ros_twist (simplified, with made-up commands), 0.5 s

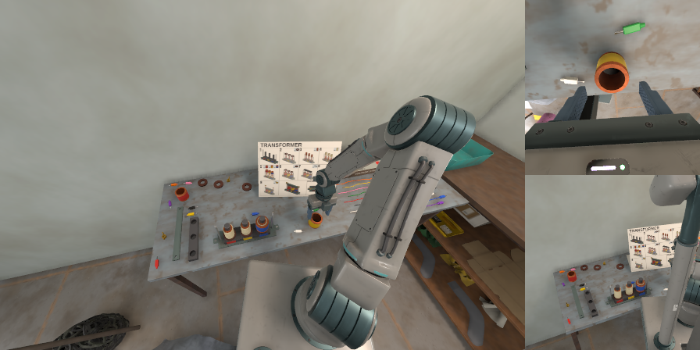R 417 -57 90, -16 -6 -99, 32 -95 0, 78. Base. Head 6 49. Camera 1 158 810, 66 7 -75, 10 -99 0

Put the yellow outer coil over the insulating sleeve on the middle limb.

twist: {linear: {x: -0.001, y: 0.002, z: -0.031}, angular: {x: 0.00, y: 0.00, z: -0.01}}
gripper: {position: 0.078}
cmd_vel: {linear: {x: 0.000, y: 0.000}, angular: {z: 0.000}}
head: {pan: 0.00, tilt: 0.00}
